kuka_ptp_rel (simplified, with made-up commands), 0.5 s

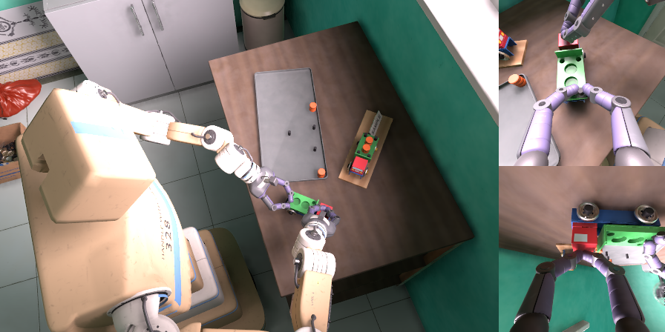R joints 69 29 -94 91 -27 -25 -3, 514 -67 82, 52 49 -70, -68 73 0, 0, tips 0 -5 145, 0 5 146. L joints 21 13 -40 101 -38 -51 128, 425 3 63, 50 -54 -68, -77 -64 -5, 3, tips 0 8 145, 0 -12 145. Torso joints 537. Base. Camera 222 -399 1257, 11 42 -90, 93 -37 -6

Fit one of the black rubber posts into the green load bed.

R: PTP_REL {A1 -0.03, A2 0.07, A3 -0.02, A4 0.19, A5 0.05, A6 -0.14, A7 0.00}
L: PTP_REL {A1 0.17, A2 0.03, A3 1.30, A4 1.63, A5 -2.99, A6 -1.07, A7 2.21}
L: GRIP(10.1)
L: SET_thumb({thumb_x 0.0, thumb_y 4.3, thumb_z 0.5})
L: SET_index({index_x 0.0, index_y -3.3, index_z 0.5})
